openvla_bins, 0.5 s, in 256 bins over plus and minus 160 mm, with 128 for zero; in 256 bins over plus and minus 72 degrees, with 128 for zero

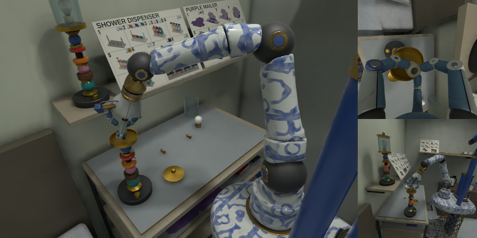R -197 29 743, -40 65 64, -11 -73 67, 26, tips 0 -24 133, 13 8 129, -20 12 133. Base. Camera 734, -5 -84 -54

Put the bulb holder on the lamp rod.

128 133 131 128 128 128 19 128 128 128 128 128 128 128 128 128 128 128 128
